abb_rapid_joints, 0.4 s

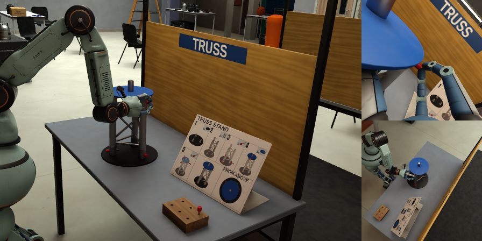R joints 31 35 130 142 84 -95, 530 -158 1004, 99 13 -5, 14 -96 23, 46, tips 0 -74 147, 9 5 146, -9 5 147. Torso joints 258. Base. Camera -548 -1309 1484, 70 63 -33, 68 -73 6
MoveAbsJ [30.7,34.6,129.9,141.9,83.6,-94.8], vmax, fine, tool0;
g_MoveTo 46.3;
Set_thumb [0.0,-73.7,146.7];
Set_index [8.5,4.9,146.4];
Set_middle [-8.8,4.5,146.9];
Set_torso [257.8];
Set_base [0.0,0.0,0.0];

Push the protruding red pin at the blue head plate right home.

MoveAbsJ [30.5,34.4,130.2,142.0,83.6,-95.6], vmax, fine, tool0;
g_MoveTo 20.2;
Set_thumb [0.0,-53.0,146.9];
Set_index [8.8,5.0,146.8];
Set_middle [-3.7,1.7,146.6];
